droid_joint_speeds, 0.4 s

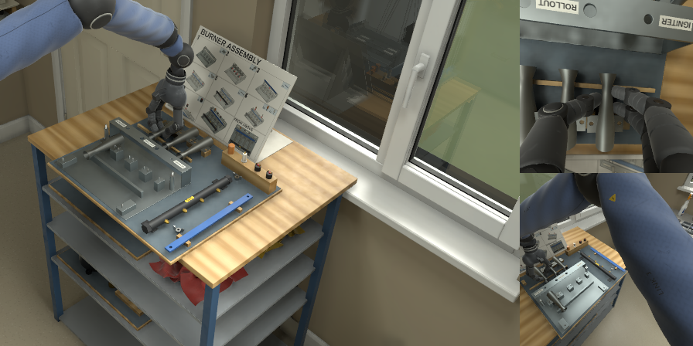R joints -36 125 -12 76 -44 49 56, 602 -877 943, -7 18 -98, 72 69 7, 15, tips 0 -19 175, 15 16 177, -15 21 177. Torso joints 669. Base. Camera -1074 -880 2131, 77 -15 -62, -10 -99 12

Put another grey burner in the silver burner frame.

[0.34, 0.04, -0.16, 0.18, -0.13, 0.01, -0.02, 1.00, 0.000, 0.000, 0.000, 0.000, 0.000, 0.000, 0.000, 0.000, 0.000, 0.000, 0.000, 0.000, 0.000]
